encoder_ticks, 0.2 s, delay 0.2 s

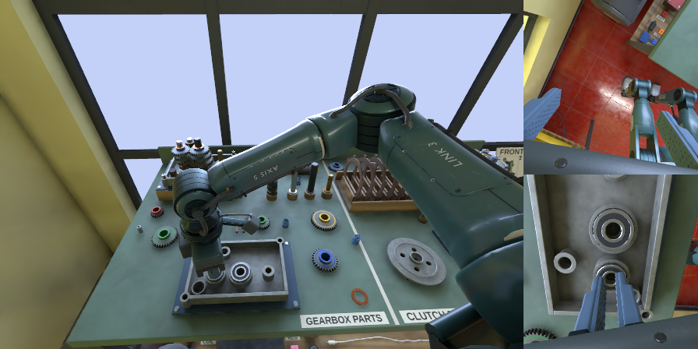R joints 96 18 -108 108 -89 73 1, 377 -20 53, 0 0 -100, -100 5 0, 13. L joints 146 81 -118 120 111 -110 40, 320 368 270, -1 0 -100, 0 -100 0, 110. Torso joints 369. Base. Head -20 38. Camera 111 -30 490, 74 -27 -61, -34 -94 0
3141,2251,819,3271,1031,2877,2063,13,3705,2975,704,3409,3310,799,2502,110,369,0,0,2048,1820,2477

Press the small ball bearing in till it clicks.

3126,2247,808,3263,1015,2866,2063,13,3704,2974,703,3407,3309,800,2501,110,369,0,0,2048,1820,2477
